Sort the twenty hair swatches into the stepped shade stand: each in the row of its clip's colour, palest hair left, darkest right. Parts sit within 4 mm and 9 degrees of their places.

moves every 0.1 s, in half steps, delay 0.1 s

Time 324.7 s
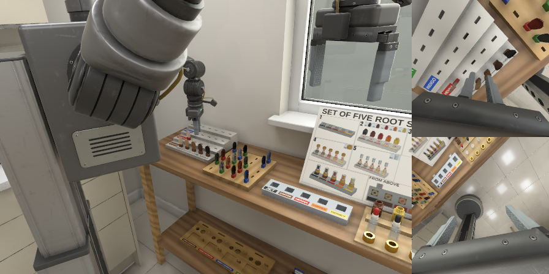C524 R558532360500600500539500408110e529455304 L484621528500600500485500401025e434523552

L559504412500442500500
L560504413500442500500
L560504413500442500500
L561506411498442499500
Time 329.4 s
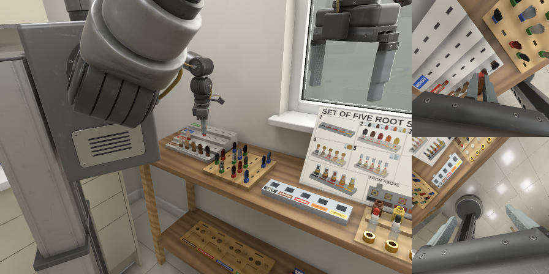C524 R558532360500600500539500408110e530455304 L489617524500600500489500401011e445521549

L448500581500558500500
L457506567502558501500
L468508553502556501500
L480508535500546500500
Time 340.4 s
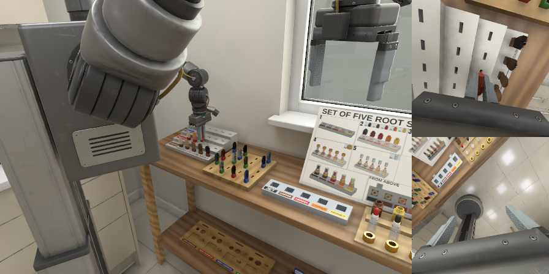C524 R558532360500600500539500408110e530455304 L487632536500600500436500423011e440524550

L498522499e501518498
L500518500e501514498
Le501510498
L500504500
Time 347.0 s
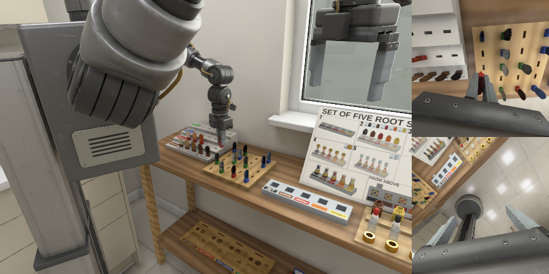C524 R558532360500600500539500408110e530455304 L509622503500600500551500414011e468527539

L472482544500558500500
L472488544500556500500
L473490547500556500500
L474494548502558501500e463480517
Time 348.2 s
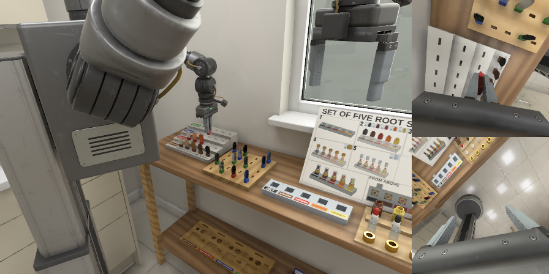C524 R558532360500600500539500408110e530455304 L495619528500600500441500419011e447520549

L498504503
L500502500
hold
hold
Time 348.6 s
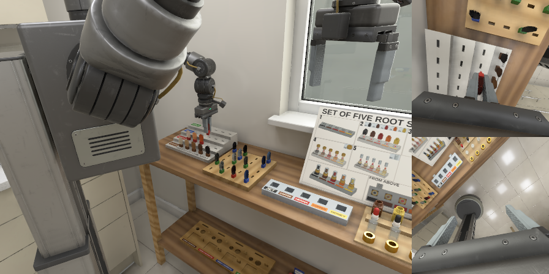C524 R558532360500600500539500408110e530455304 L495619529500600500436500423011e446520549

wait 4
L498530499
L498558499
L498572499
L502560501e513528494
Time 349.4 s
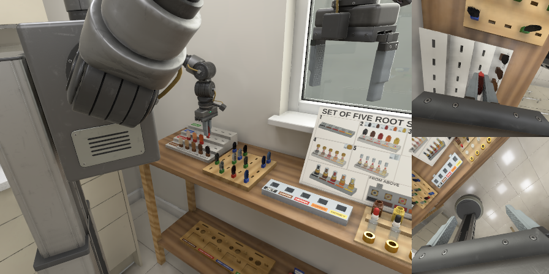C524 R558532360500600500539500408110e530455304 L494625528500600500436500423011e447523548

L502544501
L500530500
L499520497
L500518500
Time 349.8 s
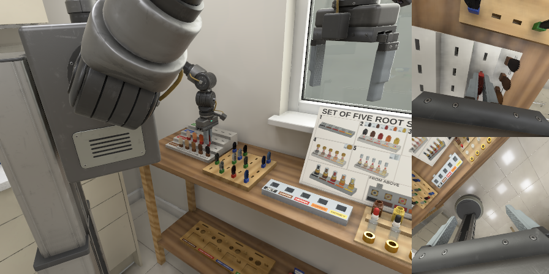C524 R558532360500600500539500408110e529455304 L495634529500600500436500423011e450528547

L500512500
hold
hold
hold
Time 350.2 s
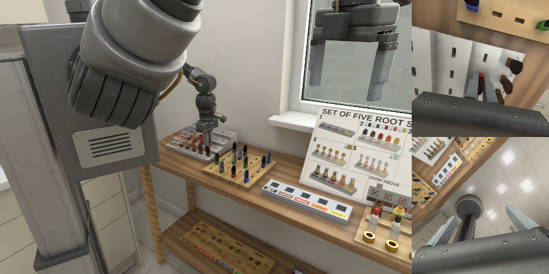C524 R558532360500600500539500408110e529455304 L495637528500600500436500423011e450529547

L500500500500500500514
hold
hold
hold
L500488500
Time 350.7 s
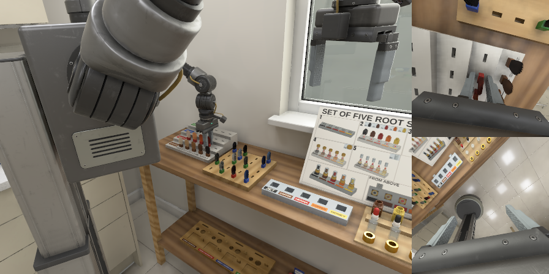C524 R558532360500600500539500408110e529455304 L495637528500600500436500423025e450530547

L500466500
L502440494500494500500
L505422484500482500500
L513428465500468500500
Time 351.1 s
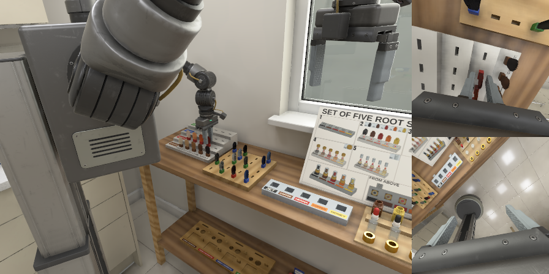C524 R558532360500600500539500408110e529455304 L495631528500600500437500423025e449526548

L522452443500454500500
L530478424499446502500
L533494419499442502500
L534502417499442502500e567506469
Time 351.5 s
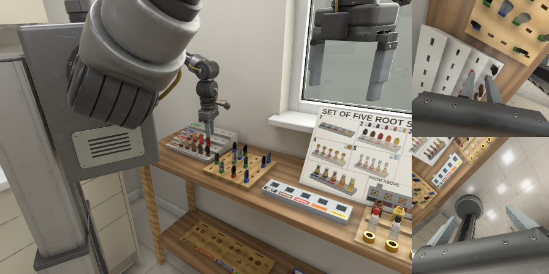C524 R558532360500600500539500408110e529455304 L498620518501600500461501408025e453522546

L532506416500442500500
L531506418500442500500
L531506418500442500500
L533504419500442500500
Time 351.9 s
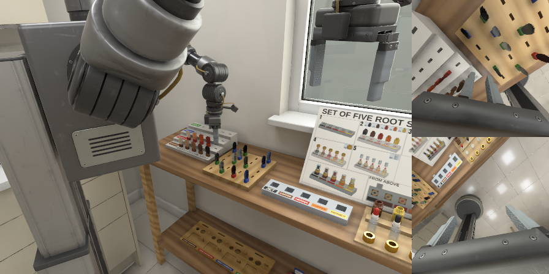C524 R558532360500600500539500408110e530455304 L505621502500600500500500400025e466525540

L531504418500442500500
L532506416500442500500
L531506418500442500500e565504442
L532508421500442500500e566494438
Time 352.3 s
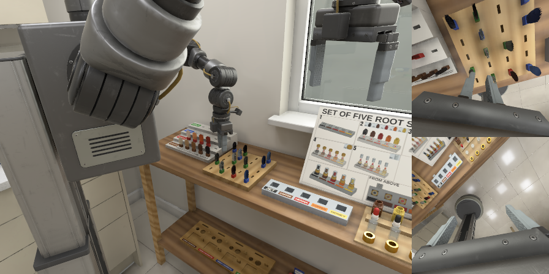C524 R558532360500600500539500408110e530455304 L511622486500600500538500408025e479529530

L528508426500442500500e558502439
L526512433500450500500e546514446
L521514445498462499500
L516514460500476500500
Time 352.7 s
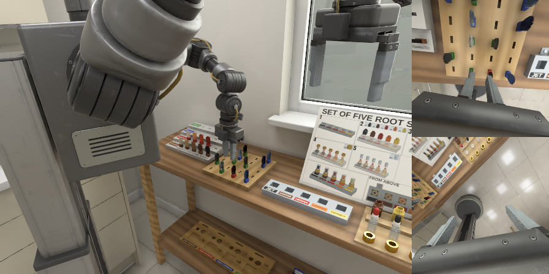C524 R558532360500600500539500408110e530455304 L517624471500600500570500429025e490529518

L509514475
L507508485
L502506494
hold
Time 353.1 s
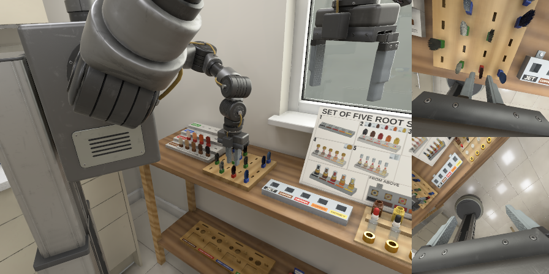C524 R558532360500600500539500408110e529455304 L519627464499600500577501437025e494532513

hold
hold
hold
L500530500
L500558500
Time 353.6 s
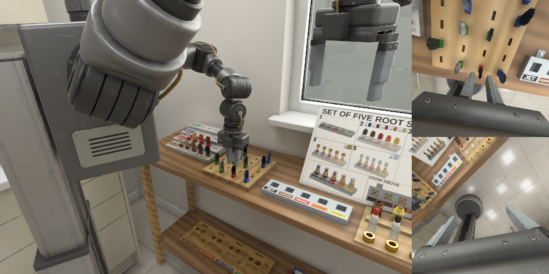C524 R558532360500600500539500408110e529455304 L519627464500600500577500436025e494532513

L499566502
L501550503499500497500
L502532501
L500518500
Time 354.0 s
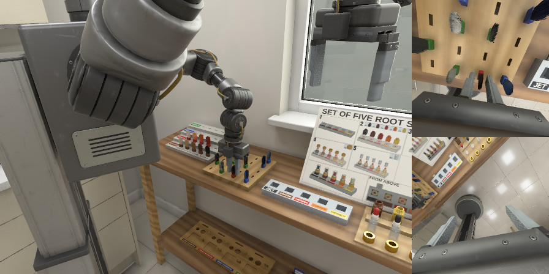C524 R558532360500600500539500408110e529455304 L519638464500600500577500436025e493540511

L500508500
hold
hold
L500500500500500500475
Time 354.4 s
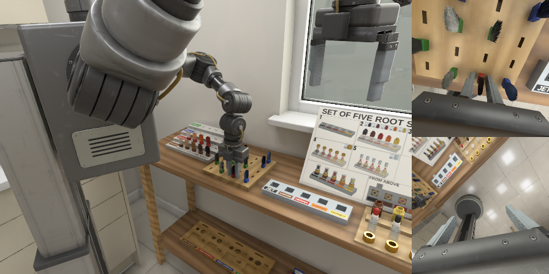C524 R558532360500600500539500408110e529455304 L519640465500600500577500436025e493542511

hold
hold
hold
hold
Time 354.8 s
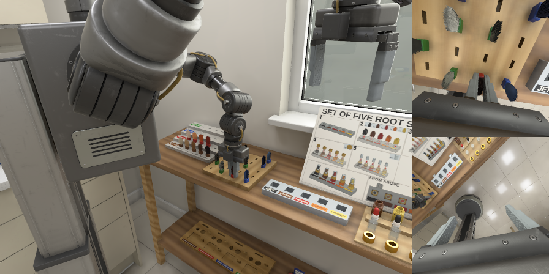C524 R558532360500600500539500408110e529455304 L519640465500600500577500436011e493542511

hold
L500476500
L499450502500502500500
L498424506500512500500
L494416513500524500500
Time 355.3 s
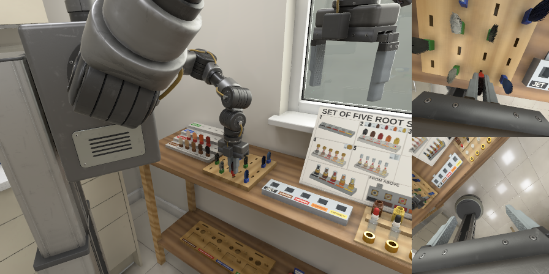C524 R558532360500600500539500408110e530455304 L519634465501600500576500435011e493539512

L489422536500540500500e485432535
L482440558501550503500e469440549
L477464578501556503500e457454556
L475482584500558500500e448466559
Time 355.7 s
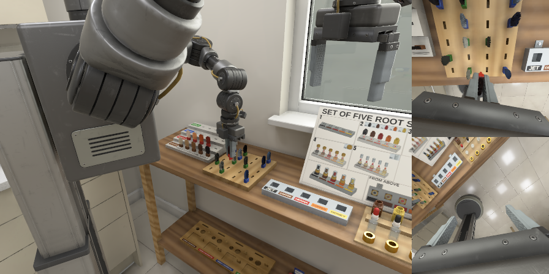C524 R558532360500600500539500408110e530455304 L517620473500600500555500417011e490527519

L475490588500558500500
L475490588500558500500
L473494587500556500500
L473494587500558500500
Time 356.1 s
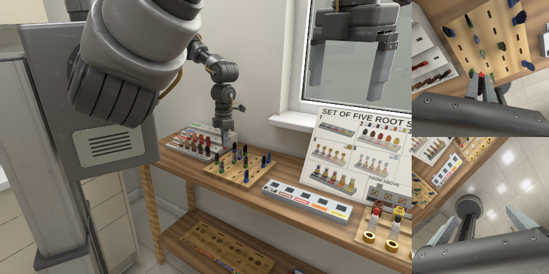C524 R558532360500600500539500408110e529455304 L512618490500600500519500402011e480521530

L475494588500558500500
L476494586500558500500
L475500584502558501500
L477502578502558501500
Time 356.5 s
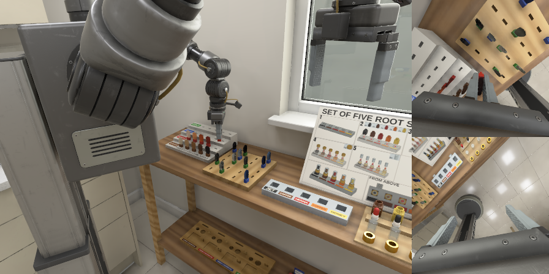C524 R558532360500600500539500408110e529455304 L507617507500600500480500402011e467518539

L481506566500558500500
L486506552500556500500e468492517
L489508536501544498500e484490506
L493508522501532498500e491496504
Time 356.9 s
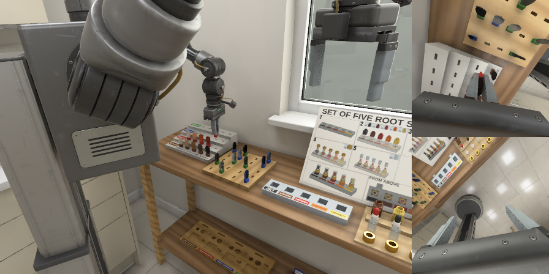C524 R558532360500600500539500408110e530455304 L503618520500600500444500417011e458517544

L498506511
L498504503500506500500
hold
hold
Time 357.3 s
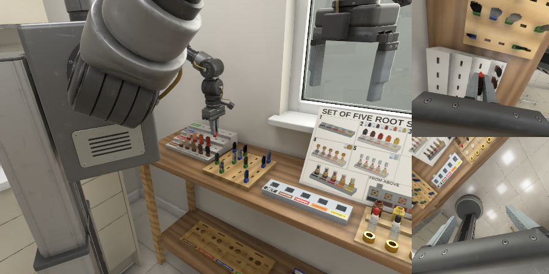C524 R558532360500600500539500408110e530455304 L503619522501600500436500423011e457517545

hold
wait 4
L501530498
L504558498
L501572498
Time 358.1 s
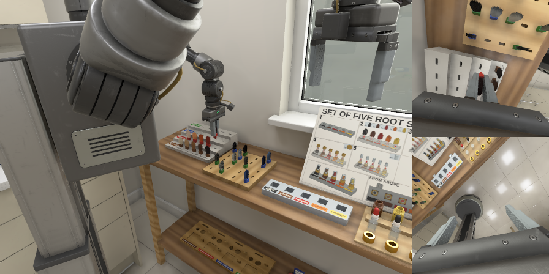C524 R558532360500600500539500408110e530455304 L503623521500600500436500423011e457518545

L503562499500500500500
L500546500
L500532500
L498522499
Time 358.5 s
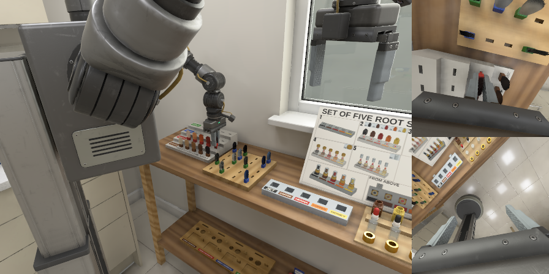C524 R558532360500600500539500408110e530455304 L503634521500600500436500423011e460526543

L500518500
L500510500
hold
hold
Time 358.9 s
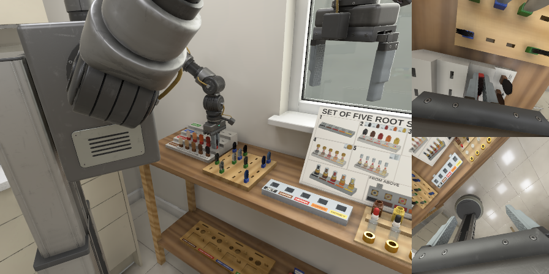C524 R558532360500600500539500408110e530455304 L503637521500600500436500423011e461528542

L500500500500500500514
hold
hold
hold
hold
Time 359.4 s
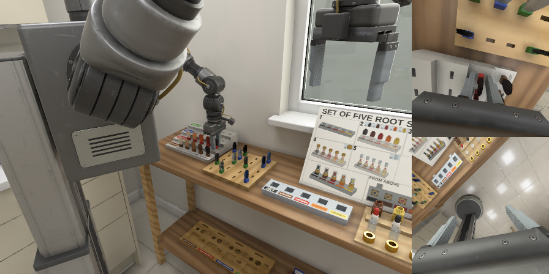C524 R558532360500600500539500408110e530455304 L503637521500600500436500423025e461528542

hold
L500488500
L500466500
L501446498500494500500
L502440497500482500500
Re500500500 L507446493500468500500e499466502
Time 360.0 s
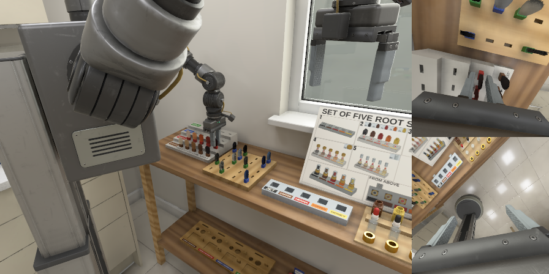C524 R558532360500600500539500408110e530455304 L503631521500600500437500422025e460525543

L515456488500454500500
L525468480499446502500
L531480474499442502500
L533488471500442500500
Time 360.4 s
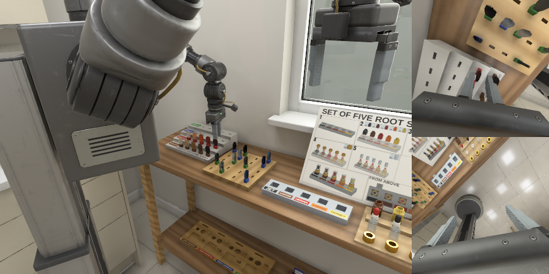C524 R558532360500600500539500408110e530455304 L506622519500600500461500408025e461520543

L534496469500442500500
L535500470500442500500
L535502470500442500500
L534504469500444500500
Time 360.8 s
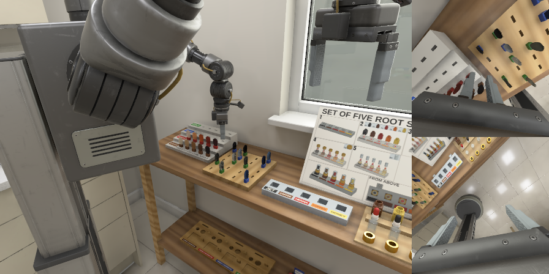C524 R558532360500600500539500408110e530455304 L513621513500600500500500400025e467522539

L533506471500442500500
L534508469500442500500
L535508470500442500500e536510473
L534508472500442500500
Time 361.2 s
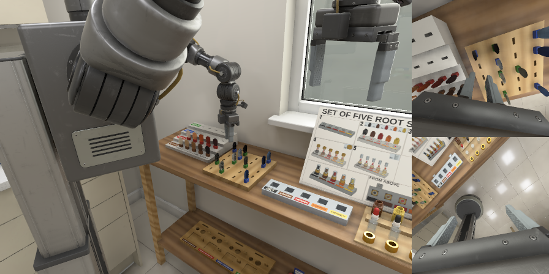C524 R558532360500600500539500408110e530455304 L519622507500600500539500408025e473525535

L534510472500442500500
L529514473500450500500
L526516478500464500500
L520514484501478498500
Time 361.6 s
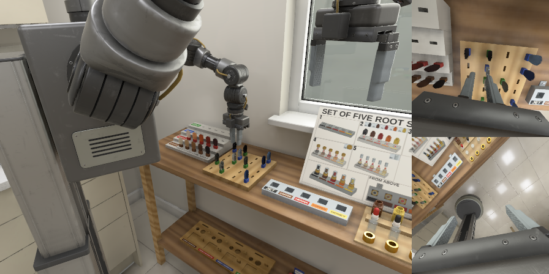C524 R558532360500600500539500408110e529455304 L526624502500600500570500429025e479528530

L513512487
L507508493
L504504498500500500500
L500502500
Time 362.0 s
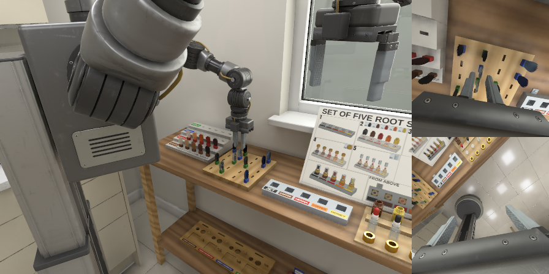C524 R558532360500600500539500408110e529455304 L529627499500600500577500436025e482530527

hold
hold
hold
L500530500
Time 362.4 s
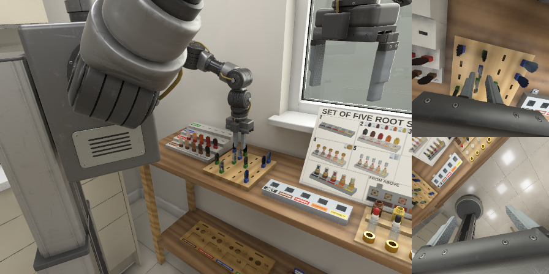C524 R558532360500600500539500408110e529455304 L529627499500600500577500436025e482531527

L500558500
L500566500
L502550501
L499532502
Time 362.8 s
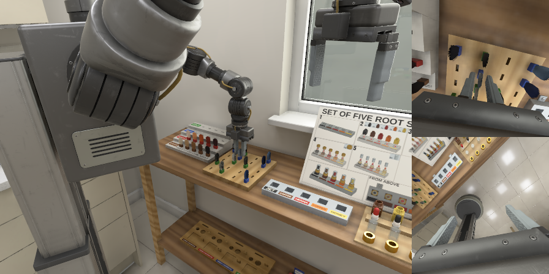C524 R558532360500600500539500408110e529455304 L529637499500600500577500436025e483536525

L498520499
hold
hold
hold
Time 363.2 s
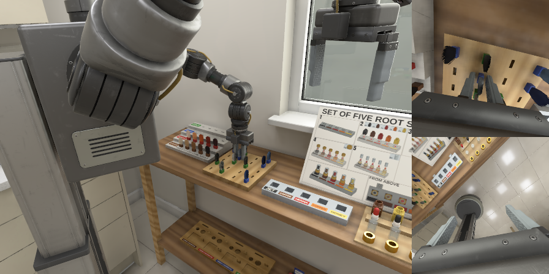C524 R558532360500600500539500408110e529455304 L529640499500600500577500436025e483539524

L500500500500500500475
hold
hold
hold
hold
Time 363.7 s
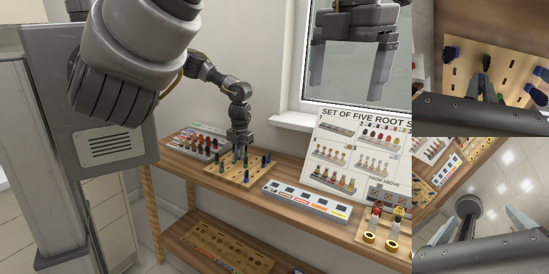C524 R558532360500600500539500408110e529455304 L529640499500600500577500436011e483539524

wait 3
L500478500
L499452502500502500500
L497422505500510500500
L491412511499522502500
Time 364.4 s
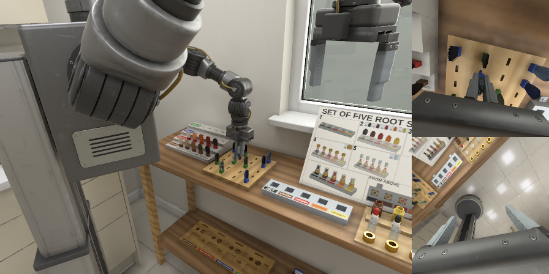C524 R558532360500600500539500408110e529455304 L529632499500600500575500434011e482534526

L477412528500536500500e473430535
L459428550500544500500
L442452569499550502500
L432474580499550502500
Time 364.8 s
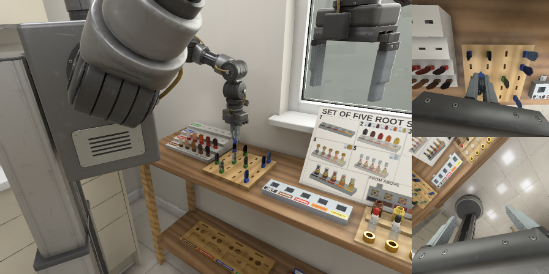C524 R558532360500600500539500408110e530455304 L524618506501600500558500419011e477524532

L429486585499552502500
L429490585500550500500
L429492585500550500500
L430492584500552500500
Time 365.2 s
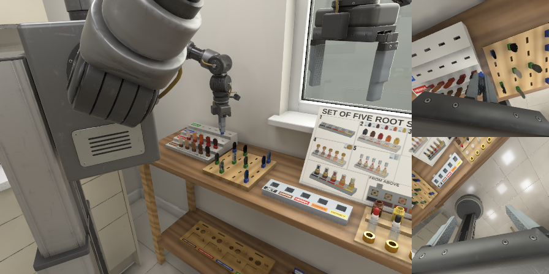C524 R558532360500600500539500408110e530455304 L510616523500600500527500404011e462519542

L429492585502552501500e420478532
L429492585502552501500
L429492585500550500500
L430492584500550500500
